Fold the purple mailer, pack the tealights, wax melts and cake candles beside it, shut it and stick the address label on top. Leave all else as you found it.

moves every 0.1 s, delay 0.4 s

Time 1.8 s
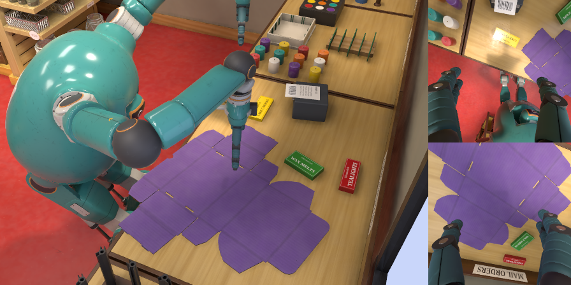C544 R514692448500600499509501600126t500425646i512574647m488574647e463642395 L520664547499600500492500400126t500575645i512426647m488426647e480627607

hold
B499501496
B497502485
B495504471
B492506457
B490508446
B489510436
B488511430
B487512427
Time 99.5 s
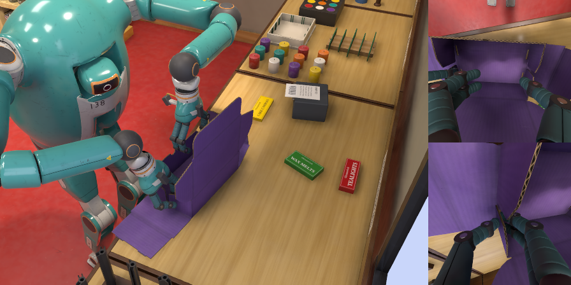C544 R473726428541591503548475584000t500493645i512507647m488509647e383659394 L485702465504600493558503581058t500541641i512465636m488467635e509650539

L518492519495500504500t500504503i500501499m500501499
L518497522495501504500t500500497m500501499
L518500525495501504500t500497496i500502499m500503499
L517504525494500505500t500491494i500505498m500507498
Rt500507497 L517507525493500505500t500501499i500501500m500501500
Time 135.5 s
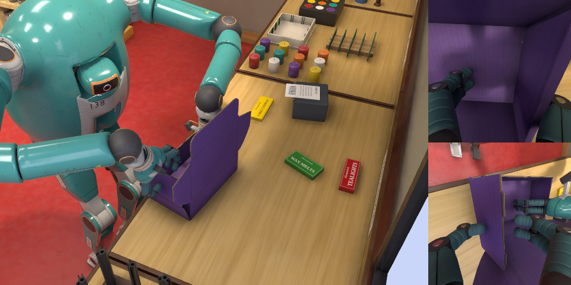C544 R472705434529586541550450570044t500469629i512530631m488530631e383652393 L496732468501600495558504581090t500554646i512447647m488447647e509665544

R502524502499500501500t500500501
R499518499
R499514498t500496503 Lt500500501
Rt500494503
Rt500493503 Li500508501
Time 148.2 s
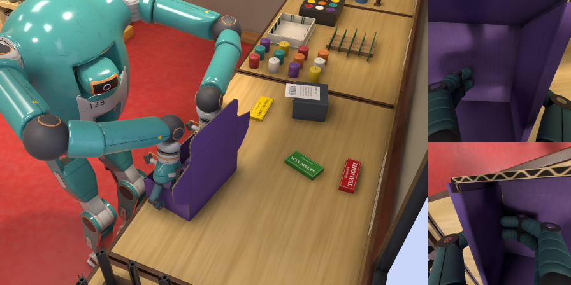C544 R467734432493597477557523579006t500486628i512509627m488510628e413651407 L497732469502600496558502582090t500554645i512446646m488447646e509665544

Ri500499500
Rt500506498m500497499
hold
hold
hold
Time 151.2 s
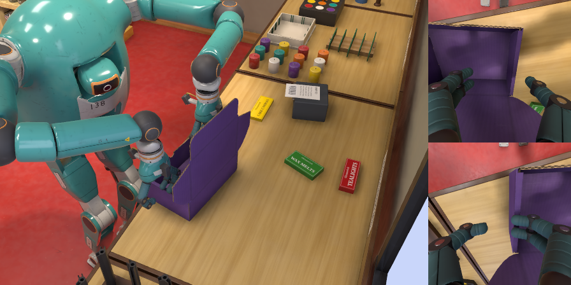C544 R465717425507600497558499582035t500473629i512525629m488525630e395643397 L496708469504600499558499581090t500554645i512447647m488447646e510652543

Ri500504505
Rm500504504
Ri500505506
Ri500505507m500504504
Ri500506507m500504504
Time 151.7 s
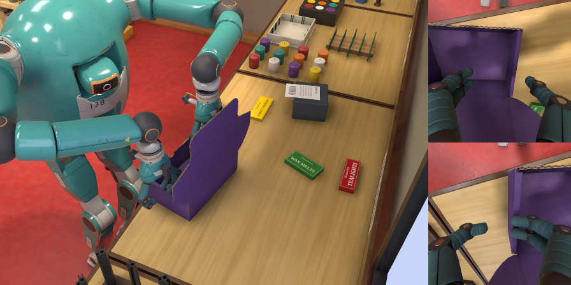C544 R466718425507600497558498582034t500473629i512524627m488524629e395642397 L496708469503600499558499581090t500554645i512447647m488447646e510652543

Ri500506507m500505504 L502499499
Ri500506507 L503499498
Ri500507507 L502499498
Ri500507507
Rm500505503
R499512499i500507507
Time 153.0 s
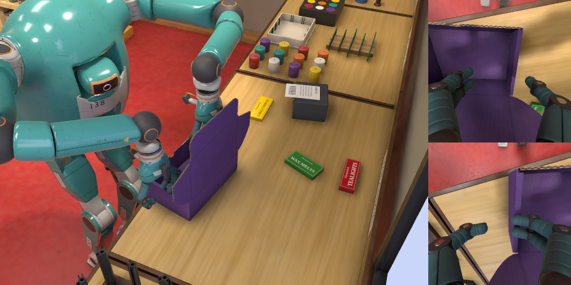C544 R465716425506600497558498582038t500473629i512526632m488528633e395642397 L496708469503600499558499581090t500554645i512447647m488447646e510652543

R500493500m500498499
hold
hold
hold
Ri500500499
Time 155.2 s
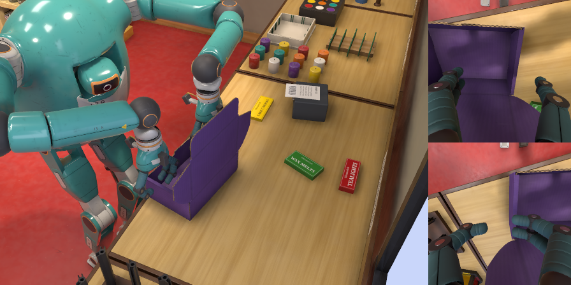C544 R465707425506600496558500582036t500473629i512526630m488526631e394638398 L497708469503600499558499581126t500573646i512428647m488427647e510652543

Rt500471517i500529516m500529516
Rt500463514i500536514m500537514
Rt500467507i500531507m500532507
Rt500480500
Rt500489498i500511498m500511498
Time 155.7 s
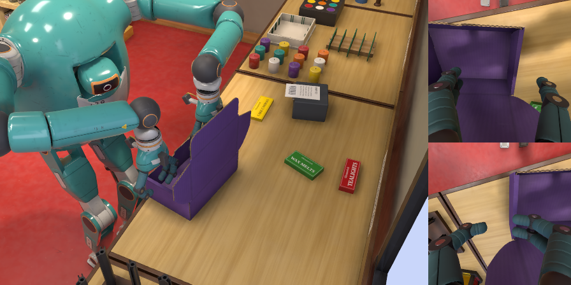C544 R465707425506600496558500582049t500467636i512533637m488533637e394638398 L497708469503600499558499581126t500575645i512426647m488426647e510652543

Ri500506499
Rt500497499i500504499m500504499
hold
R490499497503500497500t500511500i500491500m500491500 L506500511t500491500i500508500m500508500
R472498492508499493500t500513500i500488500m500487500 L517499530499502498500t500487500i500512500m500512500e509494533
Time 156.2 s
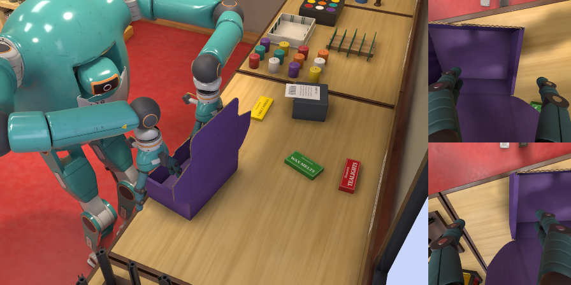C544 R465708425506600496558500582126t500427646i512571647m488571647e394638398 L497708469503600499558499581126t500575645i512426647m488426647e510652543

R459497488511498490500t500512500i500489500 L524497543498503497500t500488500i500511500m500511500
R456497488512498488500t500508499i500490499m500489499 L525497546498503498500t500491500i500510500m500511500
R456497487513498488500t500506500i500489500m500488500 L526498547498503498500t500494500i500511500m500511500
R457497487513498489500t500505500i500489500m500488500 L526498546498503498500t500494500i500511500m500511500
R467497490510499491500t500505500i500488500m500487500 L527497542499502498500t500495500i500510500m500510500
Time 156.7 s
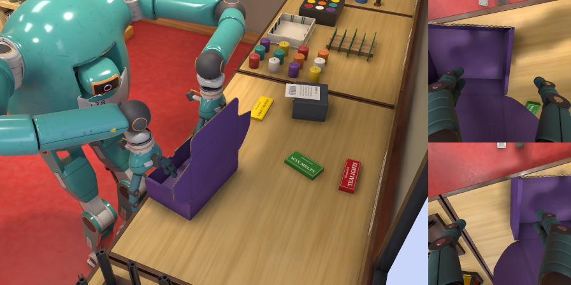C544 R457707422513599503557490582111t500436646i512564647m488564647e377637393 L502707477505600497560499580112t500565646i512436647m488436647e514650555

R484499496t500506500i500489500m500488500 L529498534499502498500t500494500i500504500m500504500
Rt500507500i500489500m500488500 L532499523499502498500t500493500i500504500m500504500
Rt500508500i500488500m500488500 L535500513499502499500t500501500
Rt500509500i500488500m500488500 L537499501499501499500t500493500i500509499m500510499
Rt500509500i500488500m500488500 L539499489t500497500i500501500m500501500e503500484
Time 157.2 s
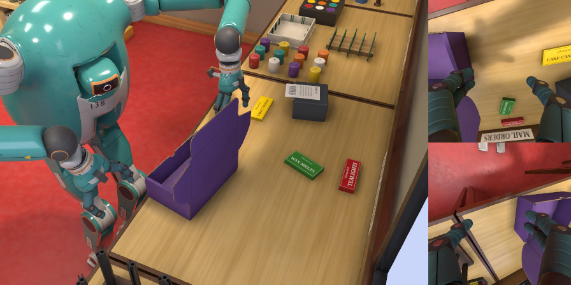C544 R437705417532592522549463579086t500445646i512548647m488547646e345634395 L517706501509599493563500577088t500555646i512450647m488451647e514648582

Rt500509500i500489500m500495500 L541499479500500499500t500493500i500504500m500504500e505501471
Rt500511500i500495500m500495500 L543500473t500499499i500497500m500496500e505504462
Rt500512500i500496500m500497500 L542501469500501499500e503506457
Rt500512500 L538500465499502498500e500504453
Rt500505499i500494499m500494499 L534501461498503497500t500501500
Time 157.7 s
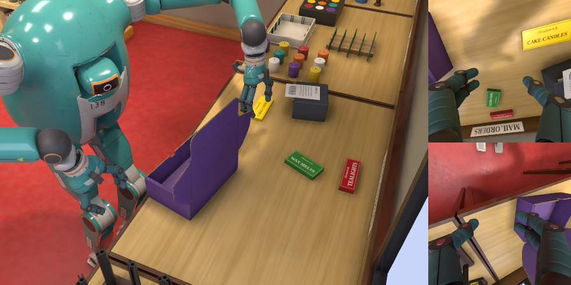C544 R437705417532592523550463579057t500457646i512532647m488530647e346634395 L537705502511599491565500576075t500548646i512456647m488456647e514648578

Rt500503500i500499500m500499500 L529502458497504495500
Rt500502500 L524505457496504495500
L521508459496504495500
Ri500501500 L515515469497504495500
L507524483
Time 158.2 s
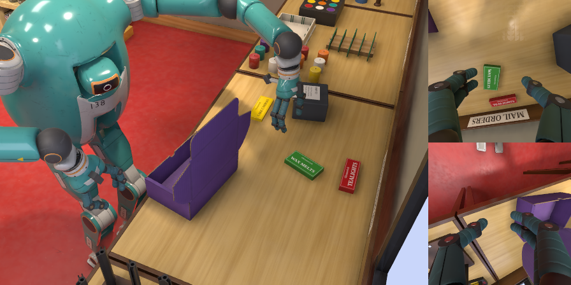C544 R437705417532592523550464579037t500471645i512525647m488525646e346634395 L558706483512599489568500573077t500548645i512454647m488453646e513651552

L502523494
L501512499
hold
hold
hold
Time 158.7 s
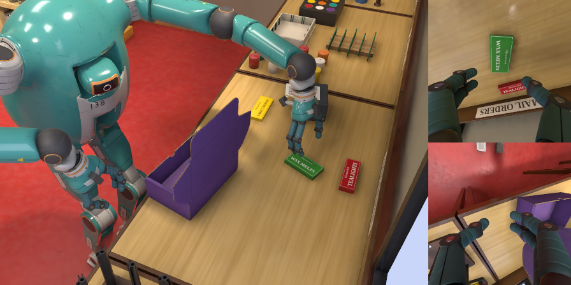C544 R437705417532592523550463579036t500473645i512526647m488525646e346635395 L565714467518597483572499569077t500548645i512454647m488453646e507656535

hold
hold
L499500501
hold
hold
hold
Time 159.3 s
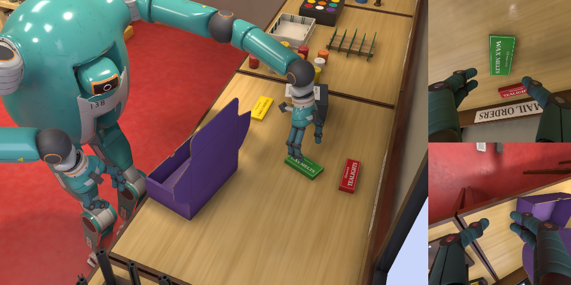C544 R437705417532592523550463579036t500473645i512526647m488525646e346634395 L566715467518597483572499570077t500548645i512454647m488453646e507656535

L500514501499500500500t500497500i500502500m500502500
L500526502t500491500i500506500m500506500
L501529503499499501500t500497500i500502500m500502500
L501524502t500491500i500508500m500508500
L500522500t500502500i500500501m500501500
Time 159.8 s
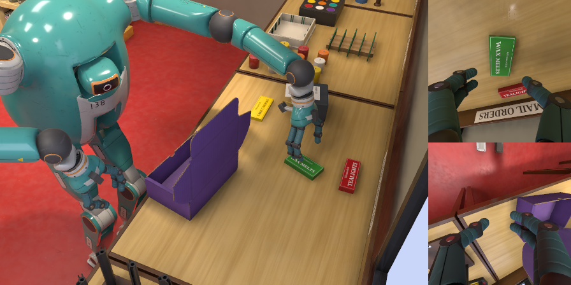C544 R437705417532592523550463579036t500473645i512526647m488525646e346634395 L565717468518597482572499569077t500548645i512454647m488453646e507657536

L500518499t500502500i500499500
L500510500m500498500
Lm500498500
hold
L500500500
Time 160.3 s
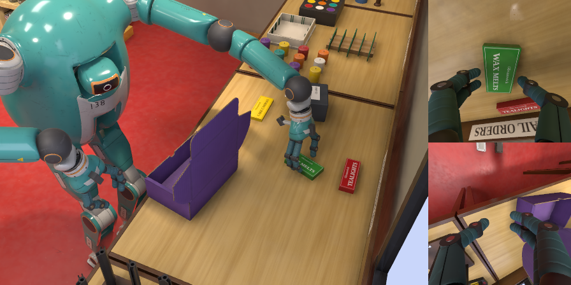C544 R437705417532592523550463579036t500473645i512526647m488525646e346634395 L566731468518597482571500570067t500542645i512458647m488459646e505664534

Lt500496500i500504500m500504500
Lt500488500i500512500m500512500
Lt500488500i500512500m500512500
Lt500489500i500512500m500511500
Lt500499500i500500499m500501500
Lt500496499i500501499m500502499
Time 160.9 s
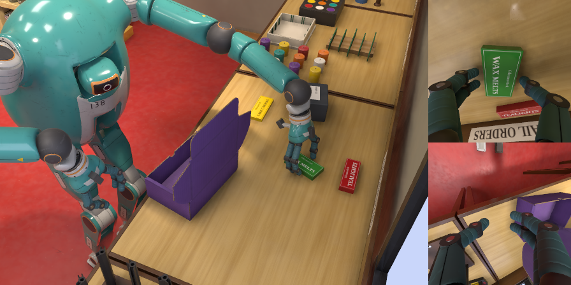C544 R437705417532592523550463579036t500473645i512526647m488525646e346634395 L566732469518597482571500570062t500540645i512460647m488461647e505665534

Lt500492498i500503499m500504499
hold
Lt500491498i500508499m500508499
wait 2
L500489500m500508499
L500477500
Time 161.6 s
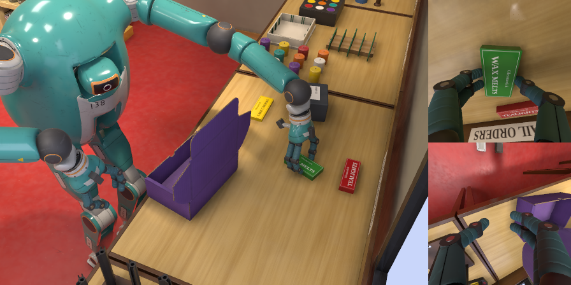C544 R437705417532592523550463579036t500473645i512526647m488525646e346634395 L566732468518597482571500570051t500534645i512466646m488466647e505665534

L500467500e507481508
L500464501e506479508
L498462503e507479511
L495462507500499500500
R500500500 L489471520500497500500
L483481532500496500500
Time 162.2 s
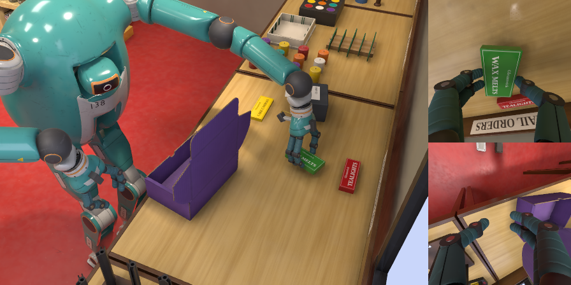C544 R437705417532592523550463579036t500473645i512526647m488525646e346635395 L566721469518597482571500570051t500534645i512466646m488466647e508658537

L476492541500495501500
L471497543500496501500
L465499540500497501500
L461499536500498501500e497492549
L458500533e494490544
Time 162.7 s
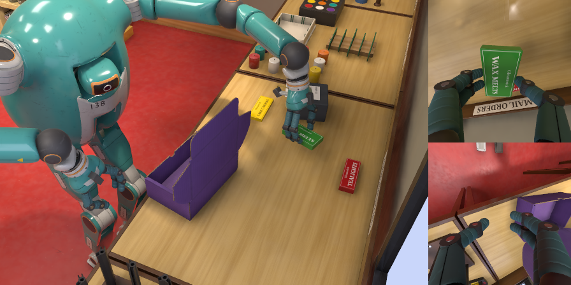C544 R437705417532592523550463579036t500473645i512526647m488525646e346635395 L560706479519597483568500573051t500534645i512466646m488466647e514651559

L455501530e493491539
L456502523500500501500
L458501514
L461500502500499501500
L463501492
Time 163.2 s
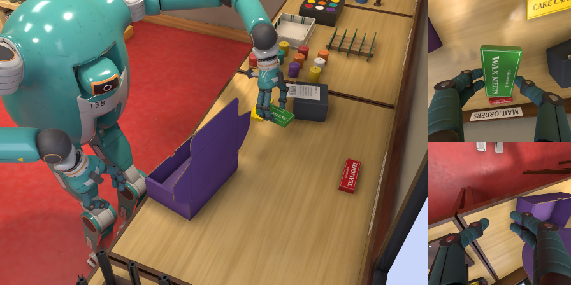C544 R437705417532592523550463579036t500473645i512526647m488525646e346634395 L540705500520597483565500576051t500534645i512466646m488466647e513647585

L465501478500499500500
L468501468500498500500
L470501460
L471501455500499501500e504505448
L471501454500498500500
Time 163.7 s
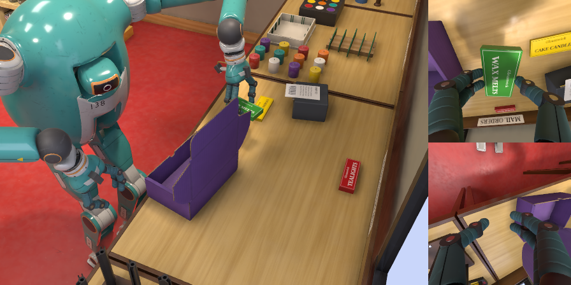C544 R437705417532592523550463579036t500473645i512526647m488525646e346635395 L518705503520597484564500577051t500534645i512466646m488466647e513647585

L471501454499498500500
L470501454
L471500453500499500500
L471501454500498500500
L471501455499498500500
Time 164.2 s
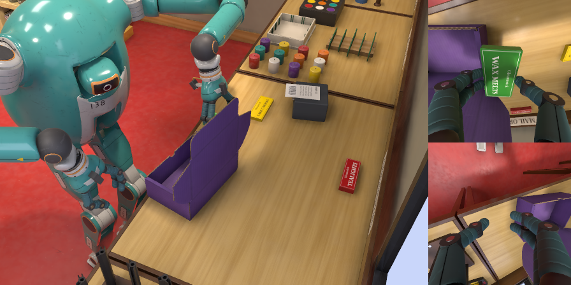C544 R437705417532592523550463579036t500473645i512526647m488525646e346634395 L501706480520597485561500579051t500534645i512466646m488466647e514651557

L471500455499498500500
L473500457e476497455
L483501474
L494500491
hold
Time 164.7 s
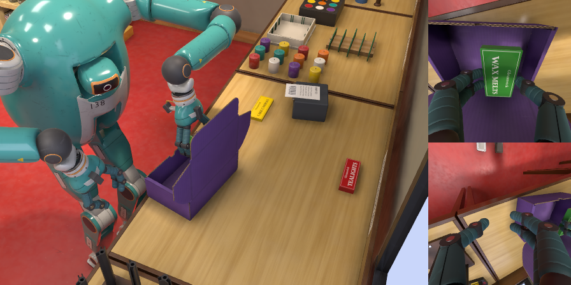C544 R437705417532592523550464579036t500473645i512526647m488525646e346634395 L485707455520597485559500581051t500534645i512466646m488466647e504653529

hold
hold
hold
L501515501500499500500
L502530501
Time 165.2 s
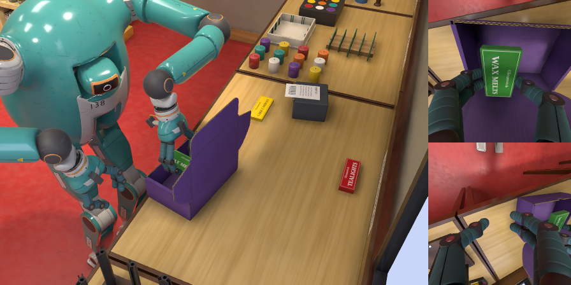C544 R437705417532592523550463579036t500473645i512526647m488525646e346634395 L478707446520597485558500581051t500534645i512466646m488466647e500652522

L501537501
L501534500
L501530500500500499500
L501525500
L500520500
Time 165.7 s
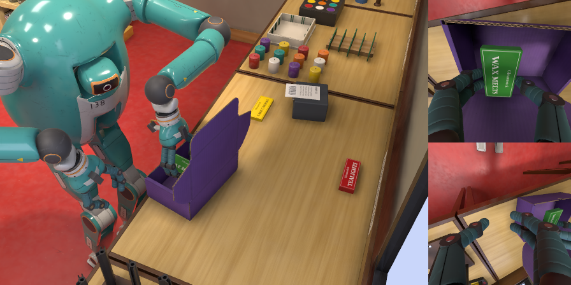C544 R437705417532592523550463579036t500473645i512526647m488525646e346635395 L479715446521597485557500582051t500534645i512466646m488466647e500658523

L500516501
L500509500
hold
hold
hold
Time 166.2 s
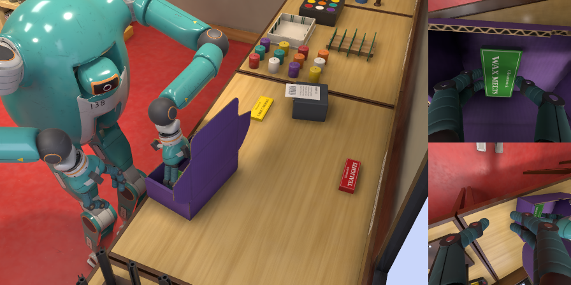C544 R437705417532592523550463579036t500473645i512526647m488525646e346635395 L479730446521597485557500582051t500534645i512466646m488466647e498665523

Lt500496500i500503500m500504500
Lt500499500i500501500m500501500
Lt500501500i500498500m500498500
Lt500503500i500497500m500497500
Lt500504500i500496500m500496500
Li500496500m500496500
Lt500503500
hold
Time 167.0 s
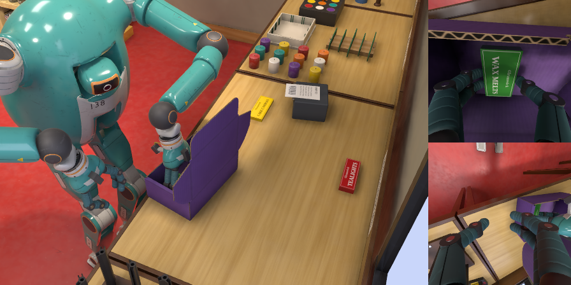C544 R437705417532592523550463579036t500473645i512526647m488525646e346635395 L479731446521597485557500582055t500536645i512464646m488464647e498666523

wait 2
L500489500t500504500i500496500m500496500
L500476500t500507500i500493500m500493500
L500467500i500494500e503479499
L500464501e503477499
L503463504501502500500e505478503
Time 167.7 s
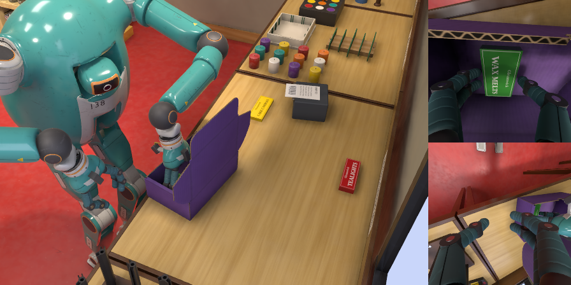C544 R437705417532592523550463579036t500473645i512526647m488525646e346635395 L479731446521597485557500582063t500540645i512461646m488461647e499665523

L506464509501504501500
L514474521502509501500
L522486533503515501500
L527495542504518501500
L529499545504519501500
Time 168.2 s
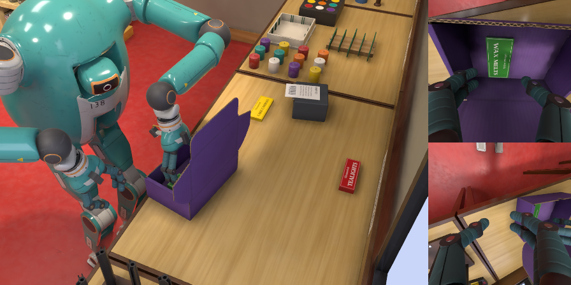C544 R437705417532592523550463579036t500473645i512526647m488525646e346635395 L480712448521597485559500581075t500547645i512454646m488454647e502654525

L530501546504520501500
L531501547504521501500
L530500547505521501500
L530500547505520501500e503491550
L531500546504520501500e500490549
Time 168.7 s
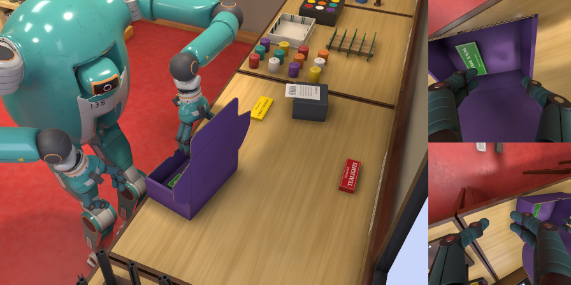C544 R437705417532592523550463579036t500473645i512526647m488525646e346635395 L494706467515598485580497559076t500547645i512454646m488454647e512651549

L531501546504521501500
L530501546505521501500
L530499546504521501500
L530500546504520501500
L530500546505520501500
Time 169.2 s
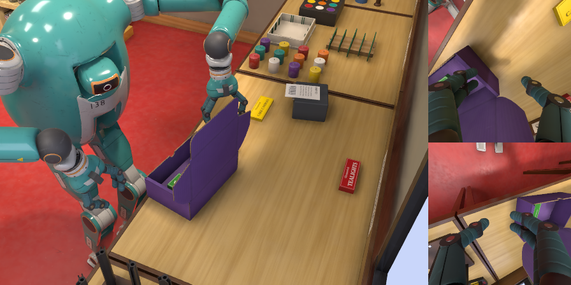C544 R437705417532592523550463579036t500473645i512526647m488525646e346635395 L511707493508599487597495524076t500547645i512454646m488454647e514648577

L530500546505521501500
L530501545504521501500
L528503542504519501500
L523508536503516501500
L514518522502510501500e496500508
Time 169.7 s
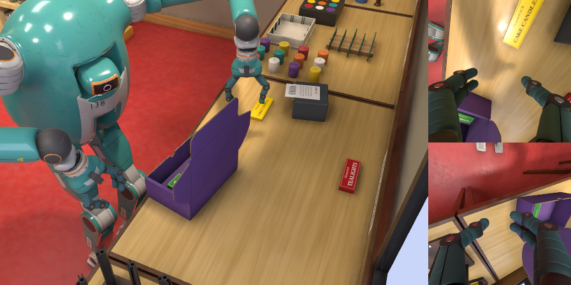C544 R437705417532592523550463579036t500473645i512526647m488525646e346635395 L528706518502600493599497485076t500547645i512454646m488454647e509644597

L506525509501505500500
L502518502
hold
hold
hold
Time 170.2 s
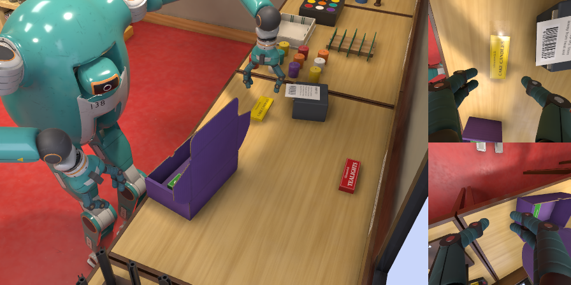C544 R437705417532592523550463579036t500473645i512526647m488525646e346634395 L540712536499600497591500459076t500547645i512454646m488454647e506644604

L500500500
L500502500t500496500i500504500m500504500
L499511502t500495500i500505500m500505500
L498520504t500495500i500505500
L498523505501499501500i500502500m500502500
